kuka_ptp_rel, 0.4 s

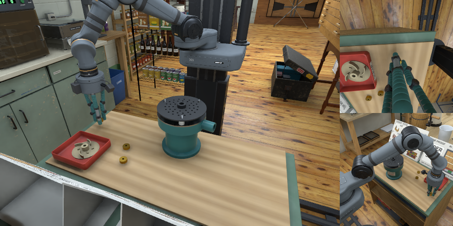R joints 12 29 52 92 -11 41 0, 532 -302 868, 1 -1 -100, -77 -64 0, 24. Torso joints 807. Base. Camera 1078 255 1334, -78 -34 -52, -38 92 -2

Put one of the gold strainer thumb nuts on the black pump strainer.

PTP_REL {A1 1.92, A2 -8.42, A3 -14.62, A4 10.23, A5 -1.56, A6 5.66, A7 -41.12}
GRIP(14.7)
